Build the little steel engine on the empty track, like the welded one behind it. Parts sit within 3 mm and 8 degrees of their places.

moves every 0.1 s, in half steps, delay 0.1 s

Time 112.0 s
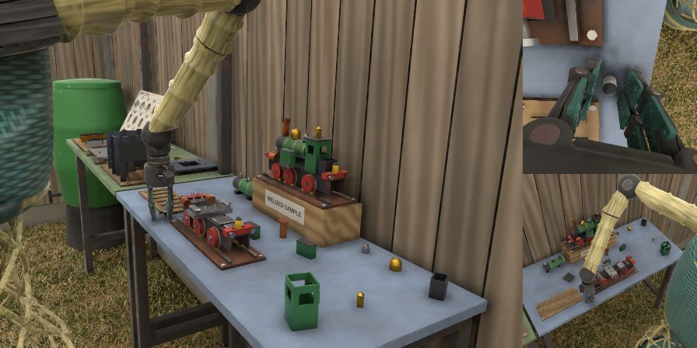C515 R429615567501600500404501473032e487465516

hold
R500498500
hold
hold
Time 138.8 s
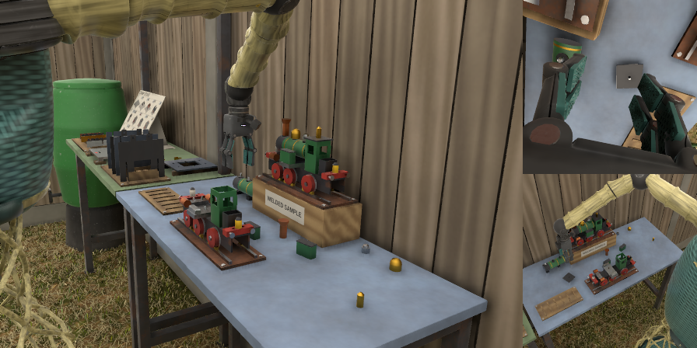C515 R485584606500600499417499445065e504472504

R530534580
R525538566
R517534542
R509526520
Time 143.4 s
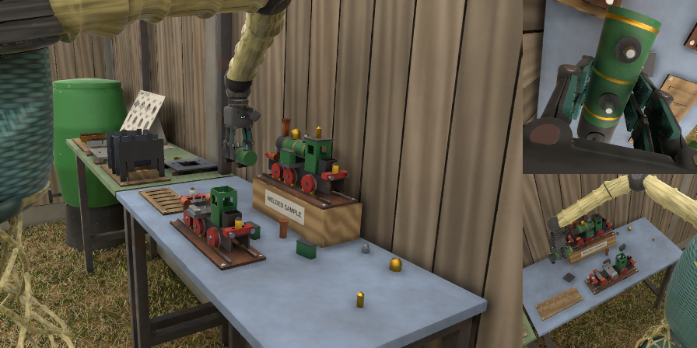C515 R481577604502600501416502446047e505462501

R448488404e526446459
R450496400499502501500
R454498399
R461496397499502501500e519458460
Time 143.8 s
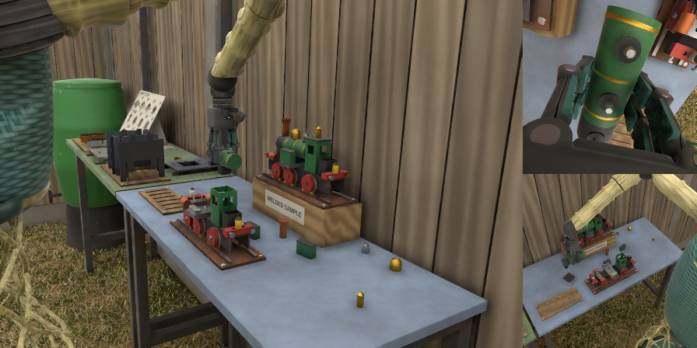C515 R471576583501600501415502447047e510450492

R465496396e522464457
R475498391499502501500
R485498390
R493500390e524468447
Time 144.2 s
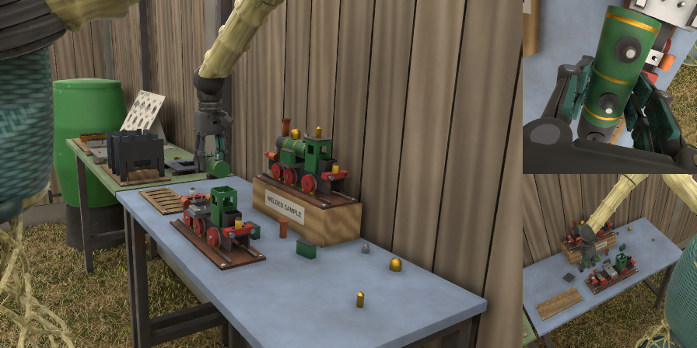C515 R465576560501600501414501448047e514441482

R500506394497502500500e525478449
R503522411
R504532436
R501532465
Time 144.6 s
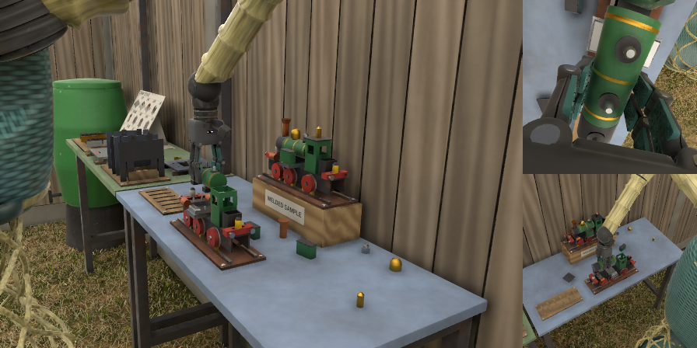C515 R466581541501600500414501449047e518438474

R500526486
R499512496
hold
hold
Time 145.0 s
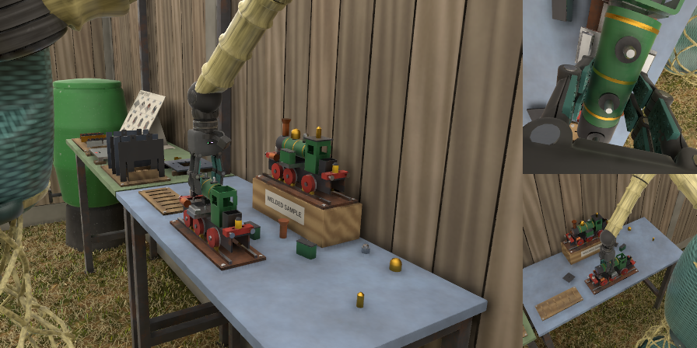C515 R466585539501600499414500449047e518440476

hold
hold
R499496501
hold
R497496500
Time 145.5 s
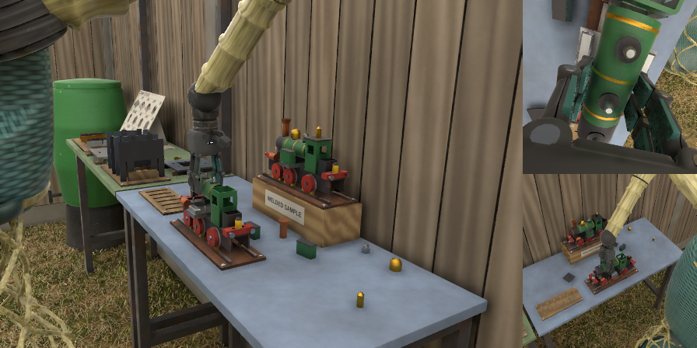C515 R466585539501600499414500449047e518440476

hold
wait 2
R500498500e507508496
R500502500e507510496
R501504499e503508500
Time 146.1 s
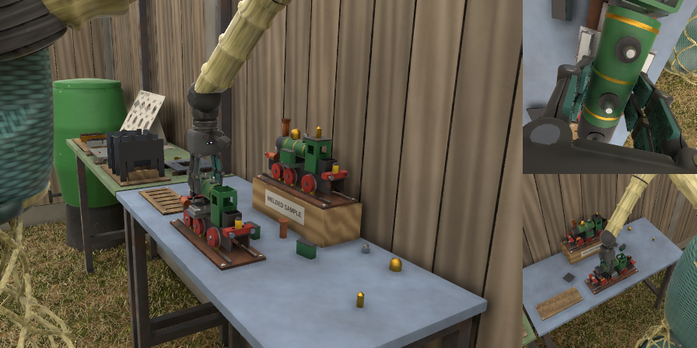C515 R466585539501600499414500449047e519442475

R500504500e500506503
R499504501e500504503
R499504499e497502503
R499504499e499500501
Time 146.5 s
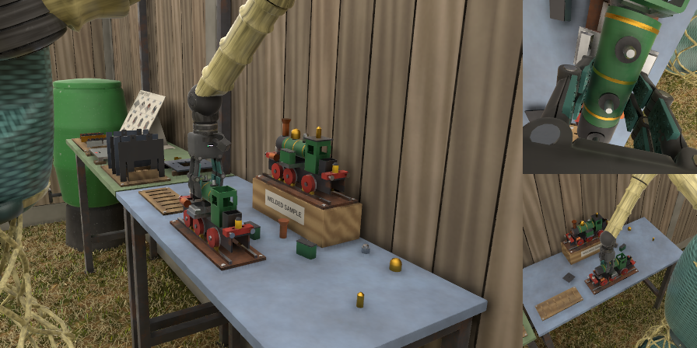C515 R466587539501600499414500449047e519443476

R500504500500500500500e499504504
R500504500e500506503
R500504500e500504503
R500502500
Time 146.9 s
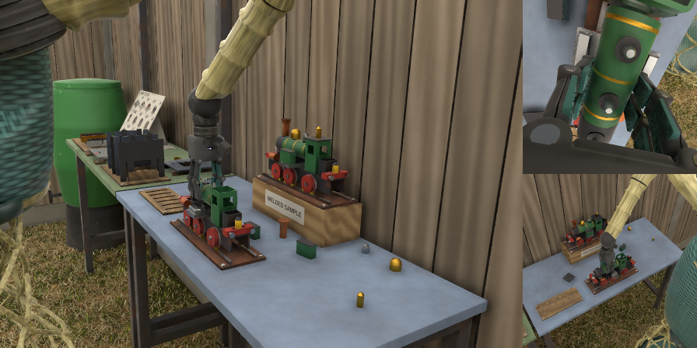C515 R466589539500600499414500449047e519444477

hold
R500498500
hold
hold
R500502500500500500512
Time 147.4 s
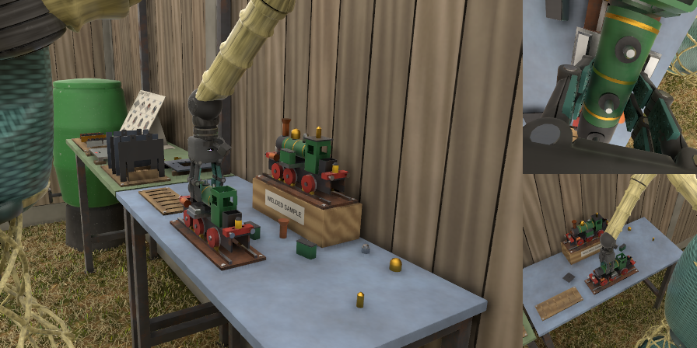C515 R466589539500600499414500449047e519444477

hold
R499500499
hold
hold
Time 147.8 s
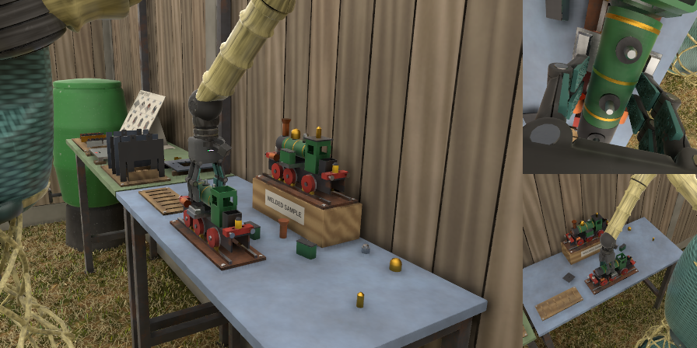C515 R466590539500600500414500449059e519444477

hold
R500488500
R500472500
R500448500
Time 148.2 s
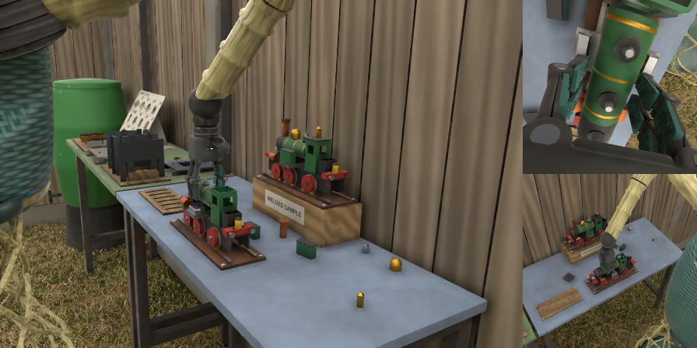C515 R466587539500600499414500449059e519442476

R503432497500502500500e503458466
R514430491500506500500e509460453
R530438484500510500500e515466445
R549454475499518501500
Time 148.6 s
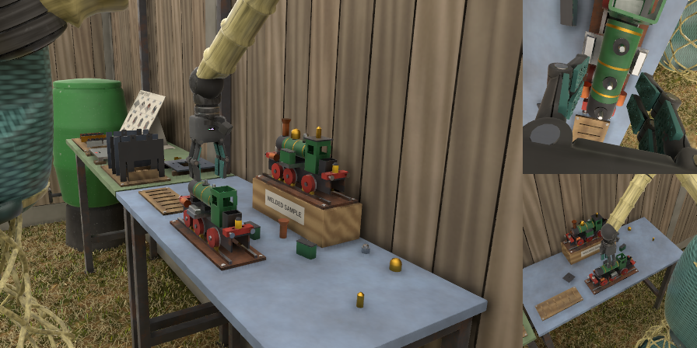C515 R469573537500600500412500452059e521433466

R561470467499528501500
R565482465500534500500e521486439
R565490465499536499507e522492440
R568498465499538499500
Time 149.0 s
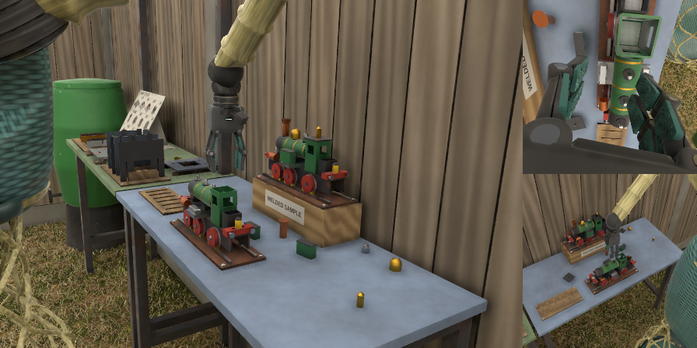C515 R483568530500600500403500475062e526430452

R566502467500538500500
R566504467500536500500e516500449
R565506465499536499500e518502450
R565510465499538499500e517506455
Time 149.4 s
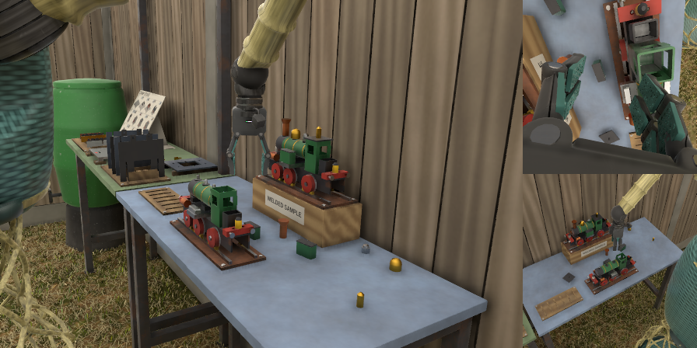C515 R497569522500600500400500502066e529429441

R565512465500538500500
R563516467500538500500
R561522467500538497500e512508465
R558530470500536497500
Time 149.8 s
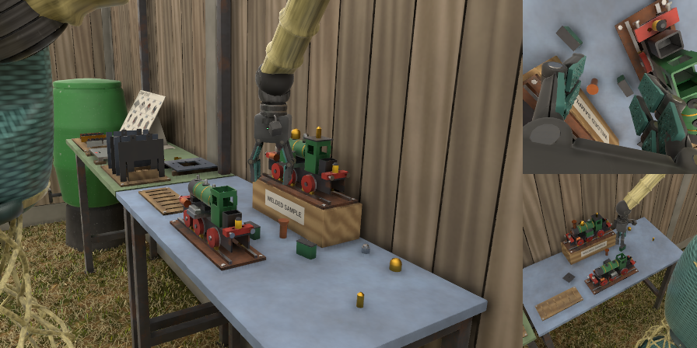C515 R511573515500600500405500531066e533431432

R555538473500536500500
R551546474500538500500
R542554477499538499500e513528498
R534564483499536499500
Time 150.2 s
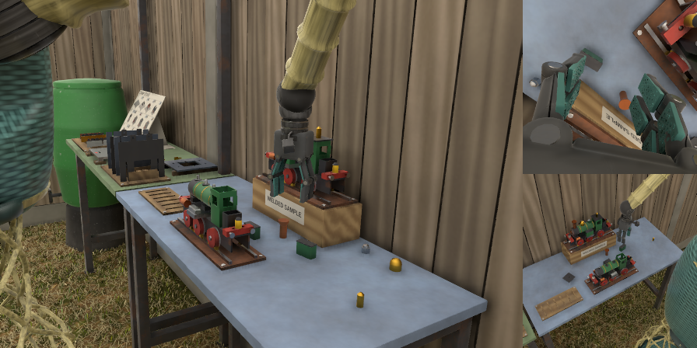C515 R521581510499600500416500554066e535435429

R528572486500534500500
R518576490501526499500e509540528
R511574494501518499500e507542532
R506556497e506534525
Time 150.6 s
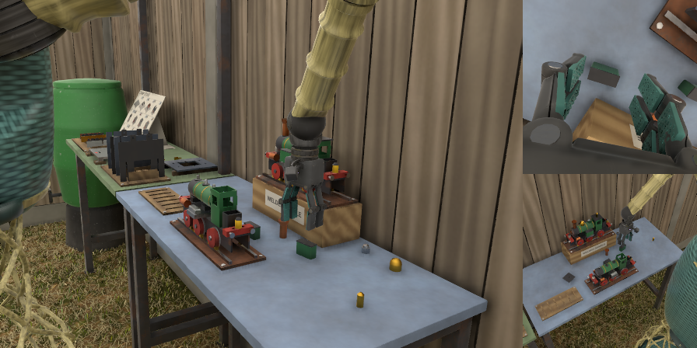C515 R527599507500600500431500572066e538446435

R501534499500504500500e503522517
R500514500e501510507
Re500502503
R497500500
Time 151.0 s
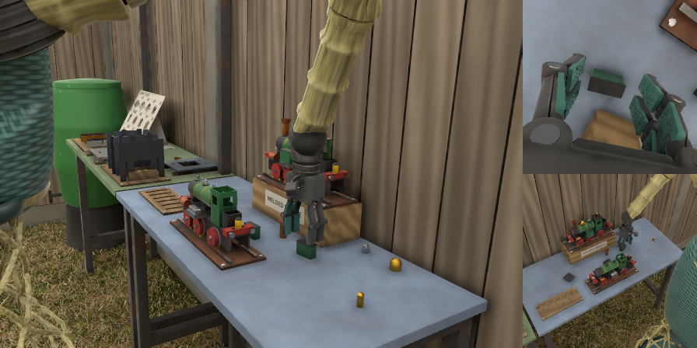C515 R527604506499600500432500573066e538449437

hold
hold
hold
R500506500
R500514500
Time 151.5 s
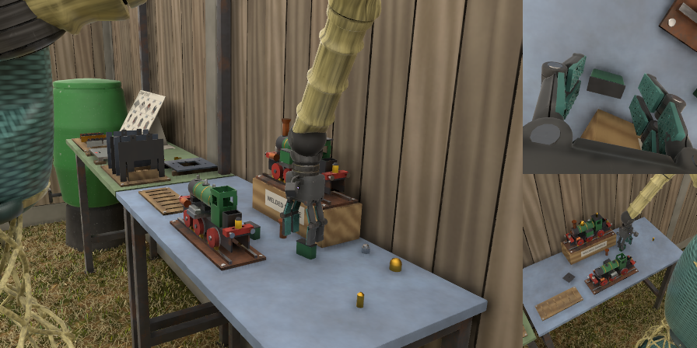C515 R527604506500600500432500573066e538449437

R500528500e503522511
R500536500e504528513
R500532500e503524511
R500520500
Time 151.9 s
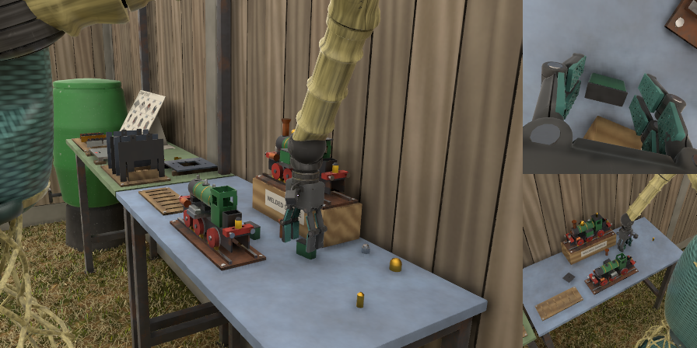C515 R527610506499600500432500573066e539454440

R500508500
hold
hold
R499500501500500500473
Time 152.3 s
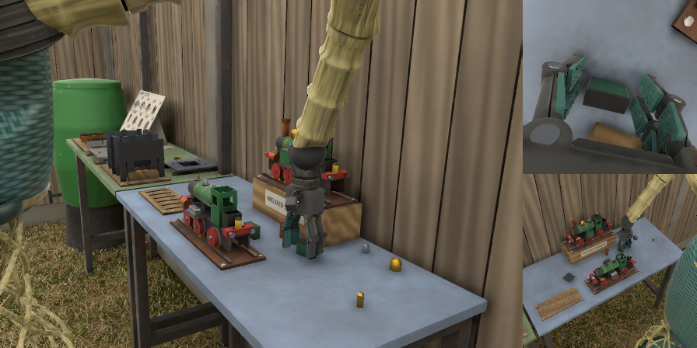C515 R527612506500600500432500573066e539455440

hold
hold
hold
hold
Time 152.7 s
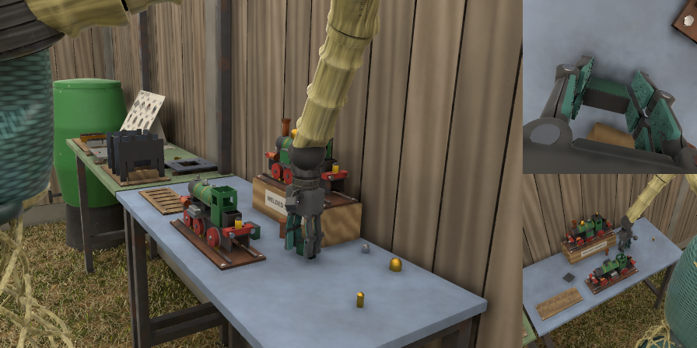C515 R527612507500600500432500573049e539455441

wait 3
R499486499
R499470499
R496444501e496464479
R492422503e493450470
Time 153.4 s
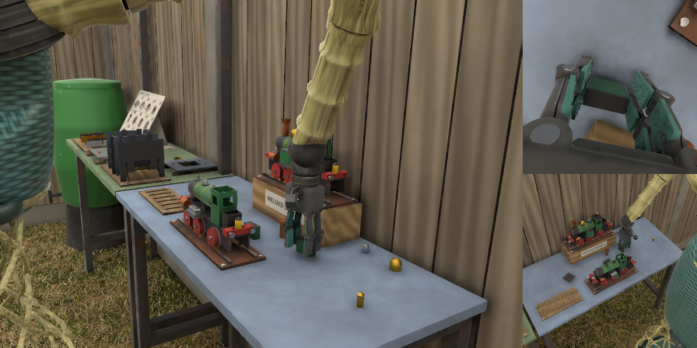C515 R527608506500600500432500573049e538450438

R480404506500502500500e488438466
R469398509499504499500e483434472
R452400515497506500500e477434483
R438408518499508501500e473436496
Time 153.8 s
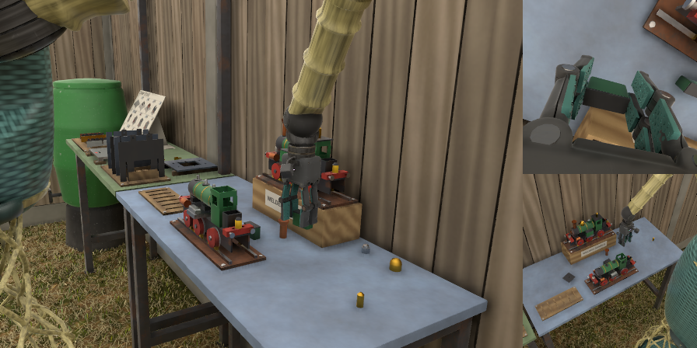C515 R522588508500600500434500575049e535436432

R425420522500508500500e470440510
R415432526500508500500e469446523
R406446528499508501500e466452537
R401456529499506501500e464458548
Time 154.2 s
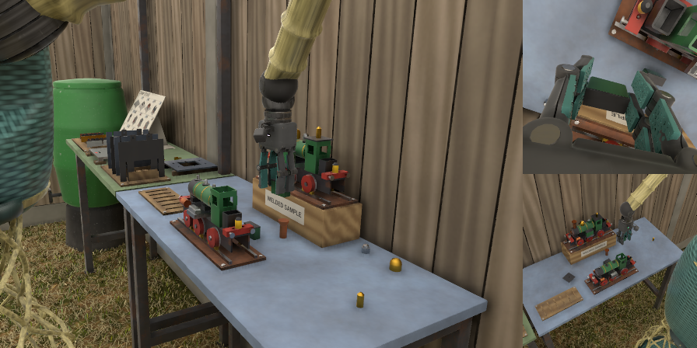C515 R506571513501600500438500579049e527424437

R398464529500506500500e461462554
R397466531500508500500e458464557
R396472529501508501500e455468563
R396482529501506501500e455474568
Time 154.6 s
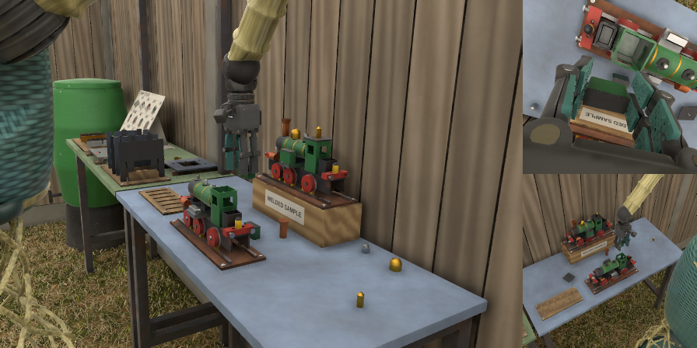C515 R484564519501600499443501582049e518415450

R400502531500506500500e453486580
R404524529499508501500e451504592
R421552523500506503500e457520595
R441574518501504501500e463536595
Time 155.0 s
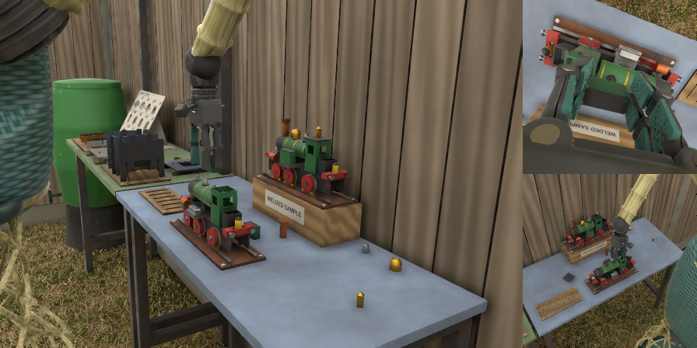C515 R463566525501600499447501585049e507415470

R465584510501504501500e472546582
R482582504e481552568
R493560501e495542542
R499538499e497528525
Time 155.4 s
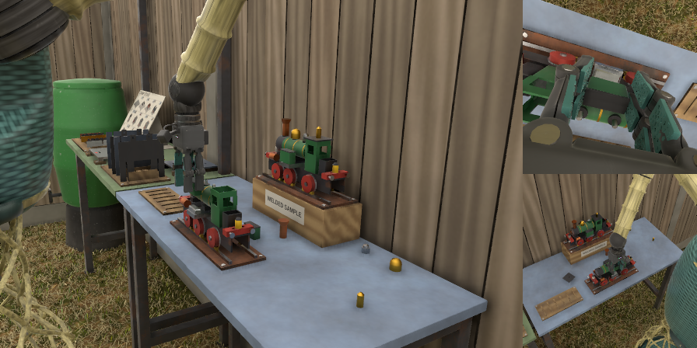C515 R456583527500600499449501586049e503425484

R501516499501500499500e499512510
hold
hold
hold
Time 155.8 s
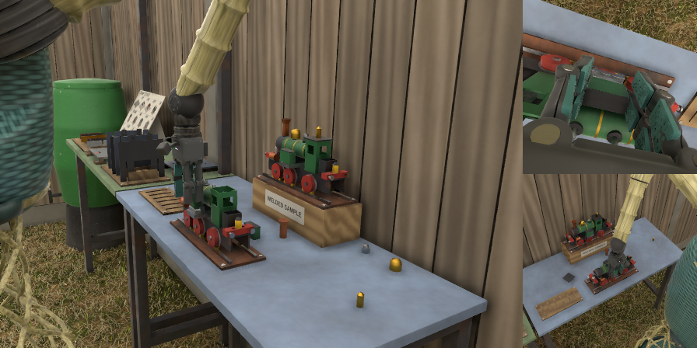C515 R456587527500600500449500586049e503427486

hold
R500502500500502500500
R501506499
R501510499
R500510500
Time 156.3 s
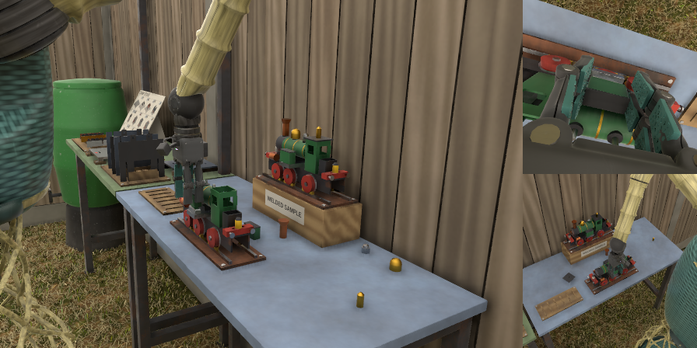C515 R456588527500600500450500586049e503428486

R499508501
R500508500
R500508500
R500508500
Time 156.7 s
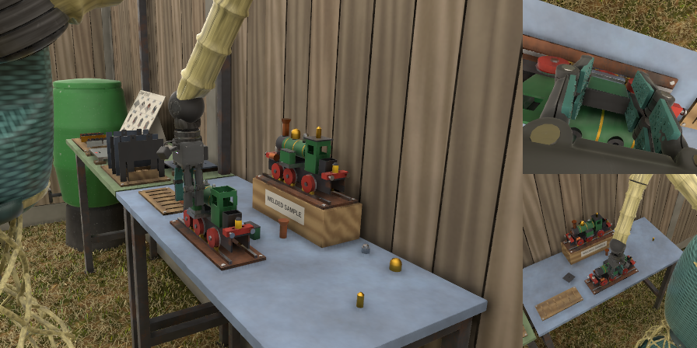C515 R456590527500600500450500586049e503429488

R500508500
R500508500
hold
hold
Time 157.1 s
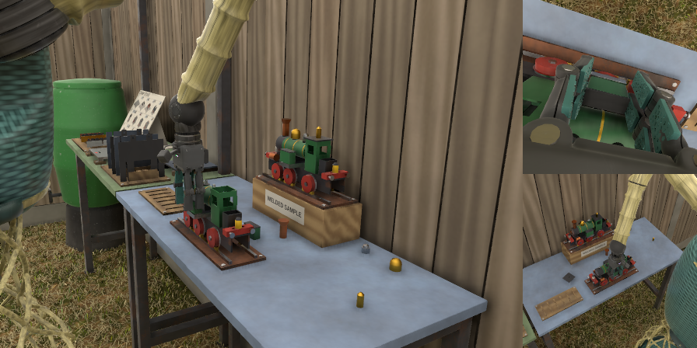C515 R456592527500600500450500586049e503430489

hold
R500500500500500500510
hold
hold
hold
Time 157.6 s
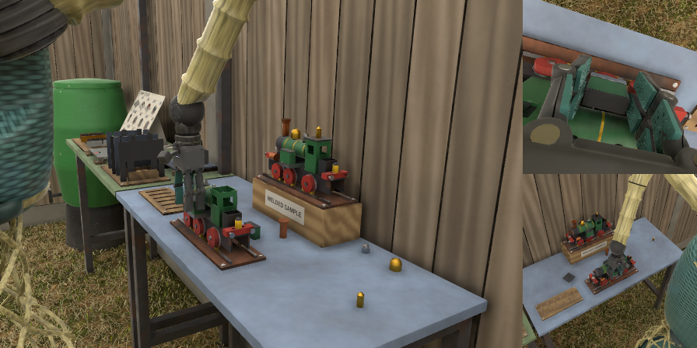C515 R456592527500600500450500586059e503430489

hold
hold
R497490500
R497474500
R500452500e505466469
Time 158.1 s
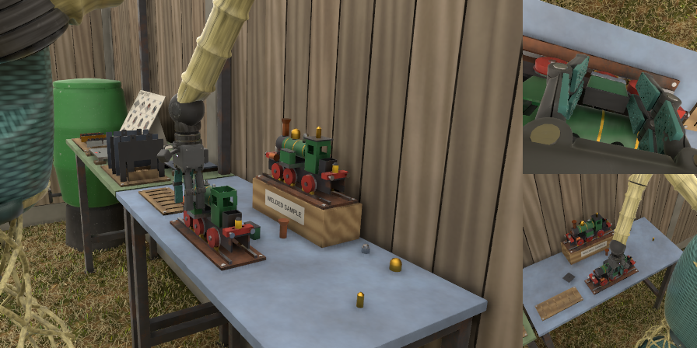C515 R456590527500600500450500586059e503430488

R506434500e511456455
R518422504e516450440
R530420510500498500506e523456430
R550436515500496500500e533476429
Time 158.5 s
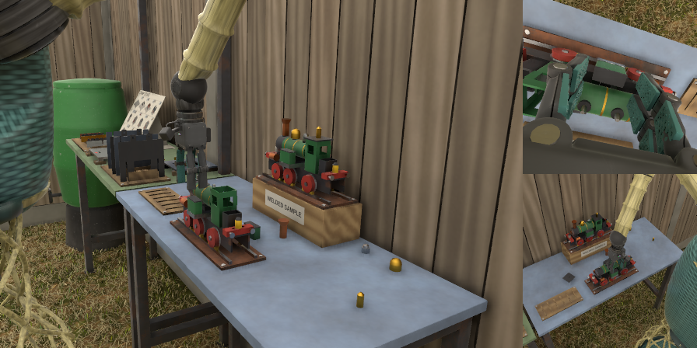C515 R460573528500600500449500586060e506418475

R567456521500496500500e539496437
R584482526499496501500e545516449
R594504527499496501500e545530463
R595524529500496500500e541542476
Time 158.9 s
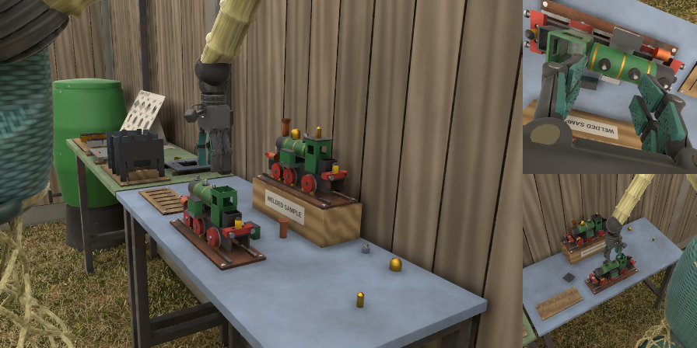C515 R477568533499600500446500584065e515421463

R588540527501494499500e537550488
R578558523e531560503
R562574519500496497500e524564518
R547590515500496497500
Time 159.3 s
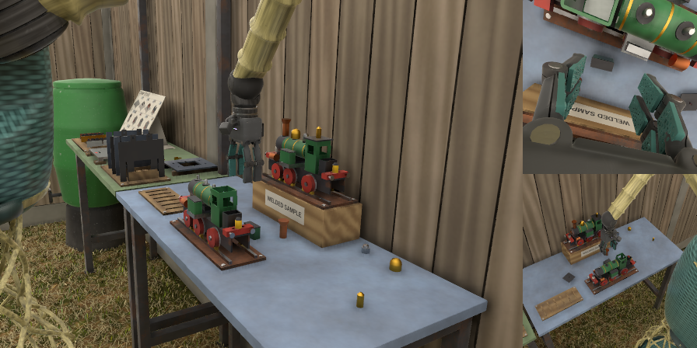C515 R494580538500600499443500582065e523434463

R531596511501496499500
R516590507500496500500e507564535
R507578504e505556530
R503556500e500538523
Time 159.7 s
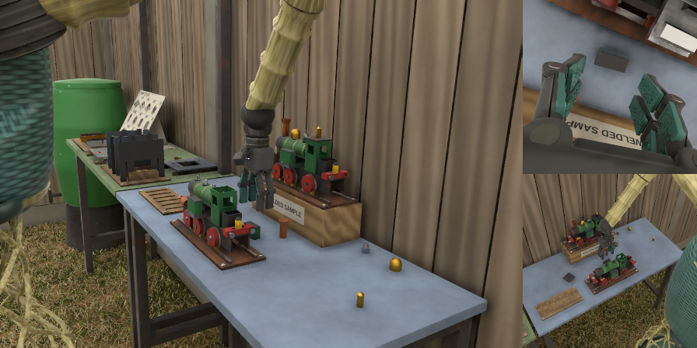C515 R499599540499600499441501581065e525447470

R500534500e499518513
R497512500e499506507
R497504500501500499500
hold
